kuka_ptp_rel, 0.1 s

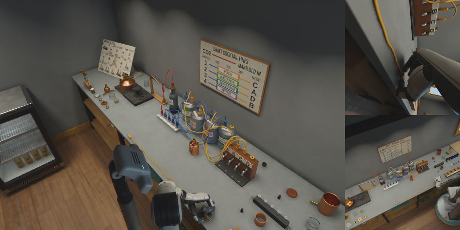R joints -84 12 130 -84 83 58, 295 302 804, 33 -63 -70, 90 44 1, 16, tips 23 40 154, 24 94 156, 9 62 105, -14 57 94, -30 56 85. Torso joints 376. Base. Camera 51 -323 2029, 11 78 -61, 98 -19 -6

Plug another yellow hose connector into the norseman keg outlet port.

PTP_REL {A1 -0.07, A2 -0.05, A3 -0.12, A4 0.04, A5 0.16, A6 -0.21}
GRIP(9.0)
SET_thumb({thumb_x -1.0, thumb_y 0.0, thumb_z 0.0})
